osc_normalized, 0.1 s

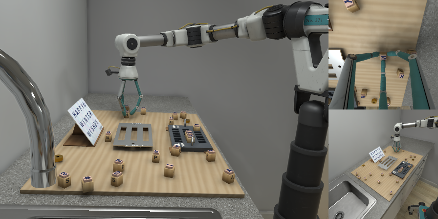R 520 -511 37, 0 0 -100, -80 -60 0, 24, tips 0 -19 200, 17 10 200, -14 8 200. Base. Camera 935 611 360, -45 -86 -25, -89 46 5

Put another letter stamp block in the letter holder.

[0.000, 0.000, 0.000, 0.000, 0.000, 0.000, 0.93, 0.000, 0.026, -0.006, -0.032, -0.025, -0.012, 0.036, -0.018, -0.012, 0.000, 0.000, 0.000]
